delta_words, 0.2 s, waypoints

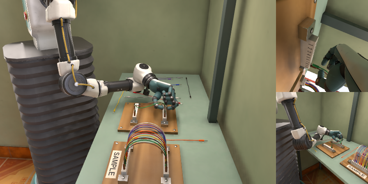R 103 455 778, -8 36 -93, 100 0 -9, 4, tips 18 33 106, 18 61 108, 7 43 73, -10 41 64, -21 39 58. Base. Camera 513, 0 44 90, 100 1 0

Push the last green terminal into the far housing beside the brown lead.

R right 0 close 4t500505500i501493500m500500500r500500502l500500502 B500500500
